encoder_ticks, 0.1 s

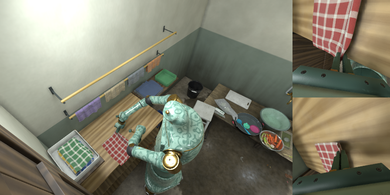R joints 50 31 -73 72 81 -52 -98, 535 -134 845, 28 40 -87, -47 -73 -49, 2. L joints 69 -12 -120 76 92 -108 105, 349 -18 845, 28 39 -88, -46 -74 -48, 9. Torso joints 429. Base. Camera 190 571 2275, 7 -64 -76, -99 -15 4
2622,2398,1222,2871,2965,1452,936,2,2830,1908,680,2914,3099,824,3245,9,429,0,0,2048

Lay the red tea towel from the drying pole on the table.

2601,2414,1225,2871,2965,1479,905,0,2779,1891,701,2870,3066,800,3243,5,429,0,0,2048
